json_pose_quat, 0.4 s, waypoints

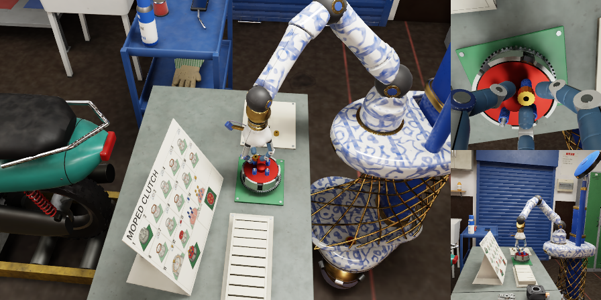R 512 85 107, 0 0 -100, -83 -55 0, 26, tips 0 -22 147, 18 10 146, -18 11 147. Base. Camera 735 972 1212, -9 -64 -76, -99 15 -1
{"arm": {"position": [0.512, 0.085, 0.107], "rotation": [0.001, -0.881, 0.474, 0.000], "gripper": 0.026, "thumb": [0.000, -0.022, 0.147], "index": [0.018, 0.010, 0.146], "middle": [-0.018, 0.011, 0.147]}, "base": [0.000, 0.000, 0.000]}

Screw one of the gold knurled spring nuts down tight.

{"arm": {"position": [0.512, 0.085, 0.105], "rotation": [0.001, -0.865, 0.502, 0.000], "gripper": 0.002, "thumb": [0.000, -0.013, 0.145], "index": [0.010, 0.006, 0.144], "middle": [-0.009, 0.005, 0.144]}}
